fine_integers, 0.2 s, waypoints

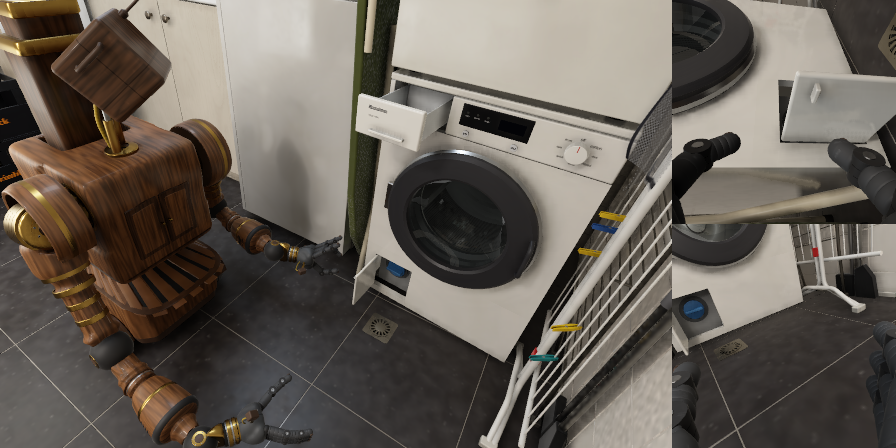R 672 -86 184, 53 85 -7, 83 -53 -16, 126, tips 0 -75 145, 23 74 147, 0 74 147, -23 74 147. L 486 400 214, 89 44 -10, -8 -5 -100, 65, tips 0 43 140, 23 -103 129, 0 -40 141, -23 -99 132. Camera 962 -430 1133, -40 68 -61, 84 54 5
67190,-8557,18386,-17019,-7768,-14552,12610,0,-7529,14510,2303,7361,14675,0,7361,14675,-2303,7361,14675,48594,39986,21434,-14801,9099,-8358,6484,0,4255,14048,2303,-10277,12897,0,-3999,14116,-2303,-9890,13243

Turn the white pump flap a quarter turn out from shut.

67187,-8561,18378,-17020,-7766,-14554,12610,0,-7528,14510,2303,7360,14675,0,7360,14675,-2303,7360,14675,48368,39899,21710,-14865,8970,-8177,6392,0,4209,13931,2303,-10225,12939,0,-3986,14092,-2303,-10323,12831
